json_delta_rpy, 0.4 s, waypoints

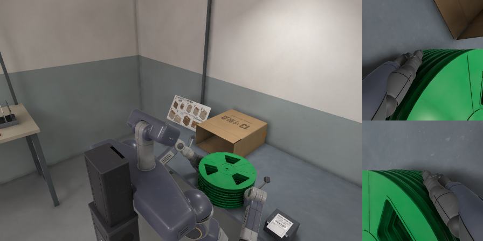R 560 -115 100, 28 93 -25, 47 -36 -81, 30, tips 55 104 74, 26 143 97, 4 153 102, -18 144 98, -39 123 85. L 561 115 100, 26 -93 -24, -48 -35 81, 30, tips 55 -104 74, 27 -144 97, 5 -154 101, -18 -145 96, -40 -122 86. Base. Camera -324 -569 996, 60 65 -46, 74 -67 2

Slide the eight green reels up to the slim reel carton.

{"right": {"position": {"x": -1.9, "y": 9.1, "z": 1.8}, "rotation": {"roll": 1.9, "pitch": -0.1, "yaw": 1.1}, "grip": 0.15, "thumb": {"thumb_x": -0.4, "thumb_y": 0.1, "thumb_z": 0.1}, "index": {"index_x": -0.1, "index_y": -0.2, "index_z": 0.4}, "middle": {"middle_x": 2.3, "middle_y": -14.5, "middle_z": 13.5}, "ring": {"ring_x": -2.2, "ring_y": -3.2, "ring_z": 3.4}, "little": {"little_x": 0.1, "little_y": 0.0, "little_z": 0.0}}, "left": {"position": {"x": -2.2, "y": -5.5, "z": 0.4}, "rotation": {"roll": -1.8, "pitch": 0.2, "yaw": -0.9}, "grip": 0.15, "thumb": {"thumb_x": -0.7, "thumb_y": -0.6, "thumb_z": 0.2}, "middle": {"middle_x": -0.2, "middle_y": 14.3, "middle_z": 14.0}, "ring": {"ring_x": -2.9, "ring_y": -0.6, "ring_z": 0.1}, "little": {"little_x": -0.2, "little_y": -0.6, "little_z": -1.7}}, "base": {"forward": 0.3, "left": 11.3, "turn_left": 0.1}}
